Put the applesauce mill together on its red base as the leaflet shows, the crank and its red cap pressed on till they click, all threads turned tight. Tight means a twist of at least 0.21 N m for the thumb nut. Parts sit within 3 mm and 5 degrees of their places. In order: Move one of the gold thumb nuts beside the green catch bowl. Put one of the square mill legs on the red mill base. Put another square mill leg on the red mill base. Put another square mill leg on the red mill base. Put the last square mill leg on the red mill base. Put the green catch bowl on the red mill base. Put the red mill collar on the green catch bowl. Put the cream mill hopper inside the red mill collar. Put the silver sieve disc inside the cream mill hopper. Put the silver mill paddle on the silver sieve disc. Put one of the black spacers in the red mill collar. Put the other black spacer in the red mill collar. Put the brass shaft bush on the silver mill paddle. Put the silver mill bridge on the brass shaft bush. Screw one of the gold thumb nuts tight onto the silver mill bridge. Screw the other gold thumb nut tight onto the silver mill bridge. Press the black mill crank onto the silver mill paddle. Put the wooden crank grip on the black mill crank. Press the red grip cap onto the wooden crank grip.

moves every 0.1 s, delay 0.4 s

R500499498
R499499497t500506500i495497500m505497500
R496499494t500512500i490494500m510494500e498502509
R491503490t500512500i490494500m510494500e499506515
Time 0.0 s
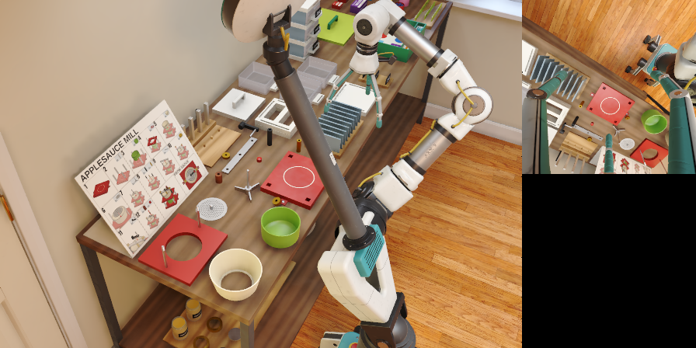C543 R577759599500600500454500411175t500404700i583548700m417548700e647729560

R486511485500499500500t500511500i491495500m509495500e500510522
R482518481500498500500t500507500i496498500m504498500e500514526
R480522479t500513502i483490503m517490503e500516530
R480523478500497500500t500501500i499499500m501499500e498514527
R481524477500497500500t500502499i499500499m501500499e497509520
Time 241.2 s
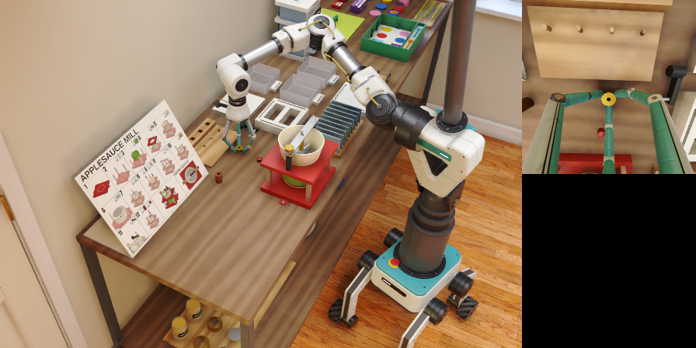C543 R483830635501600500584499555024t500480699i516509700m484509700e556743686

R501491500500499501500
R502483500500497501500
R504469499500490500500
R507457499500481500500
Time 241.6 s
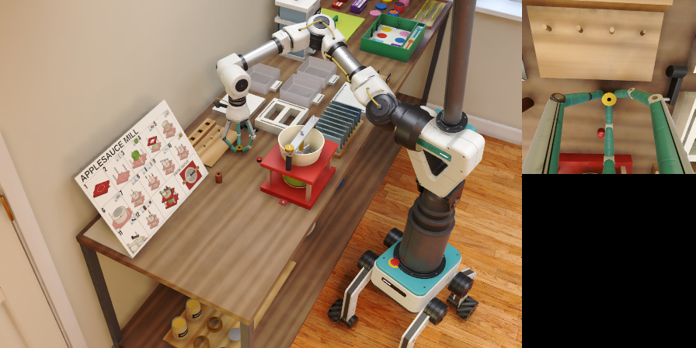C543 R483830635501600500584499555023t500481699i516509699m485509699e556743686

R512447498499471500500e508498503
R517442498499463500500e510498504
R522442497500457500500t500507498i489493496m511493496e510498505
R524444497500455500500t500509498i488493496m513492496
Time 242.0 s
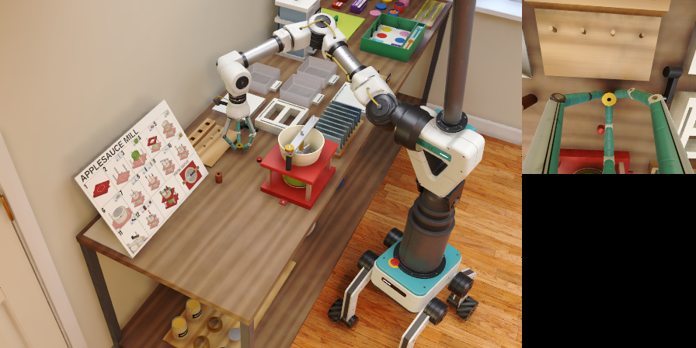C543 R483826635500600500582500558023t500481699i515509699m485509699e557742686

R525448497500454500500t500510497i486492495m514491495
R525452497500454500500
R524456497500454500500m514492495e512486500
R524457497500454500500e517474497
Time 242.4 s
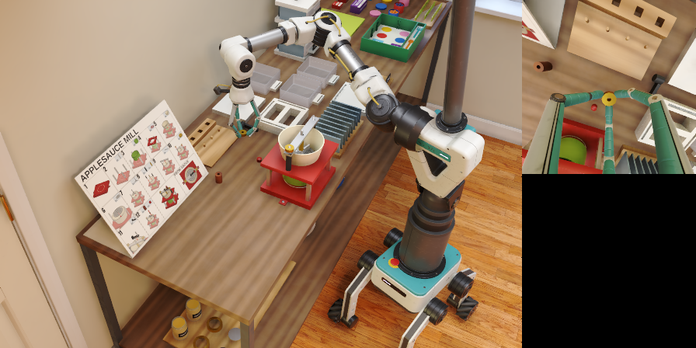C543 R487810634500600500556500583023t500481699i515509699m485509699e560740687

R525458497500454500500e521467495
R526460495500454500500e521469495
R528463493500454500500e522471495
R531466491500454500500e519479497
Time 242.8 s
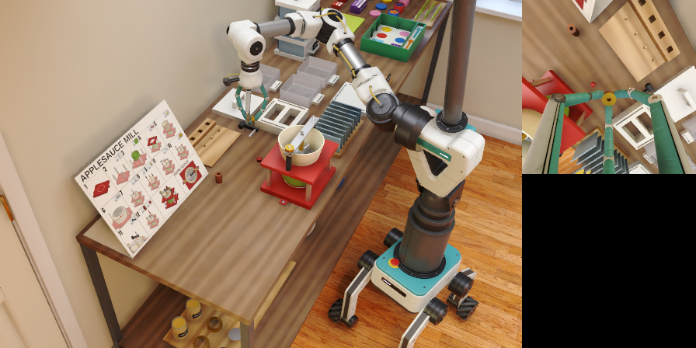C543 R495794633500600500509500600023t500482699i515509699m485508699e564738688

R534472488500454500500e521481497
R537477485500454500500e517491501
R541482483500454500500e511502504
R543485481500454500500e511503505
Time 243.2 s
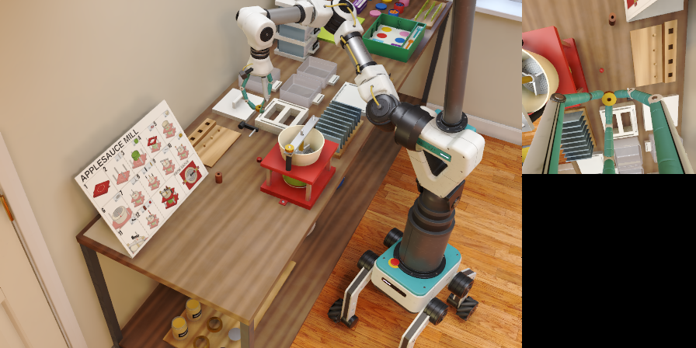C543 R503782632500600500459500591023t500482699i515509699m485509699e571728687

R546489481500454500500e512503505
R549491479500454500500e509506506
R553492478500454500500e505510507
R555493477500455500500e510505505
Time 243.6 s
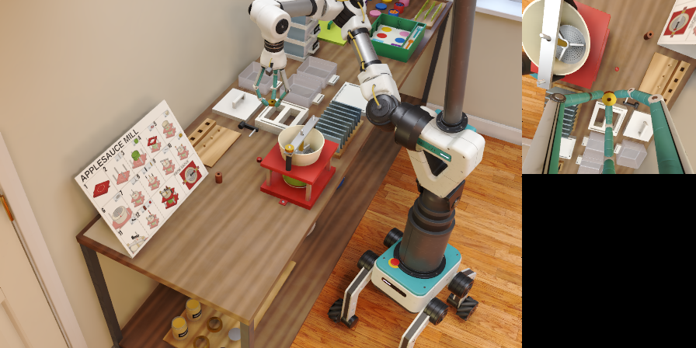C543 R514774627499600500420499560023t500482699i515509699m485509699e578723687

R553494479500461499500e510502503
R547496482501470499500
R533502487500480499500
R519508492
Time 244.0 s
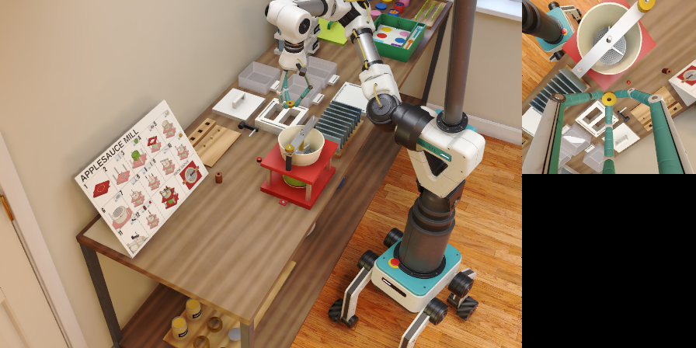C543 R528771621498600500401498514023t500482699i515509699m485509699e582724689

R509508496
hold
hold
R502499500
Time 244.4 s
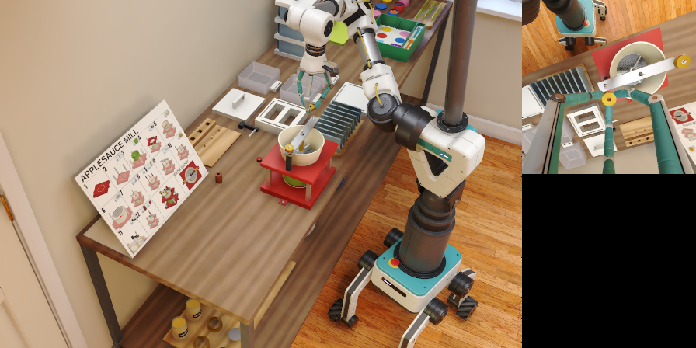C543 R543770615498600501403499477023t500482699i515509699m485509699e585725689

hold
hold
hold
hold
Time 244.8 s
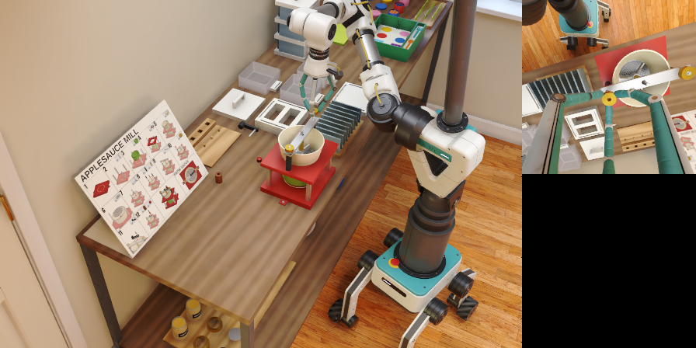C543 R545773614499600500404499473023t500482699i515509699m485509699e584726690

hold
R503503500501500501500
R503507501
R503509501501500502500
R503509500
R502509500i487491495m515493495
R502510499t500507498i489492496m513494495e501505503
R501507500500500500500t500506499i491494497m510495497
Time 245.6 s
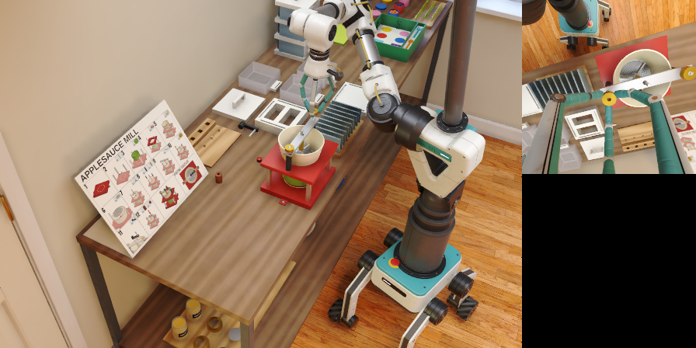C543 R545773614499600500404499473023t500482699i515509699m485509699e584727690

R502504500
hold
Rt500507498i489495496m510494496
Rt500508498i488494496m511492496
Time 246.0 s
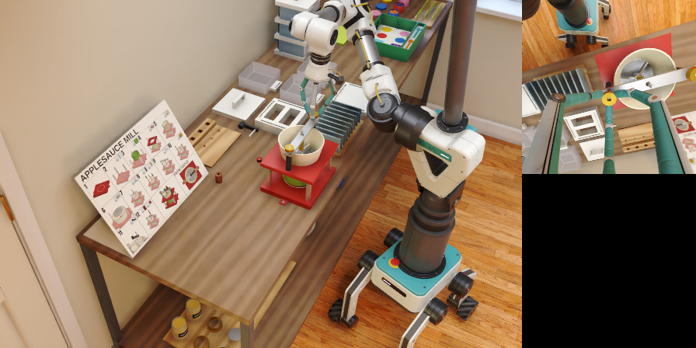C543 R545777614497600501404498473023t500482699i516508699m485509699e584728691

Rt500509497i486493495m513491495
R501500500500504500500t500510497
R501500500500524500500
R501500500499548500500e520483495
R501500500499566500500i485494495e517485495
R501500500499575500500e510492497
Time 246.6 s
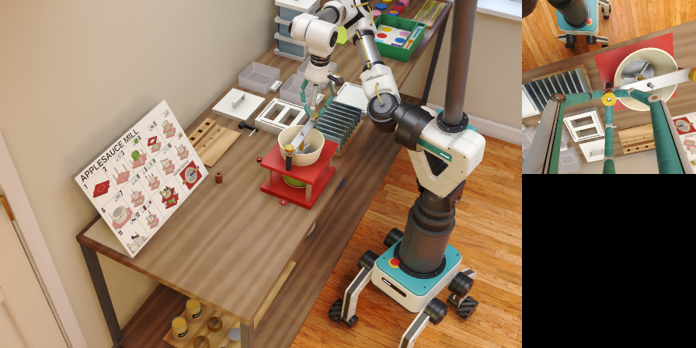C543 R545778614498600501404498473023t500481699i516508699m485509699e585728691

R501500500499579500500e503498499
R501500500499580500500e501500500
R501500500499581500500i485495495m512489495e500501501
R501500500499581499500e498503501
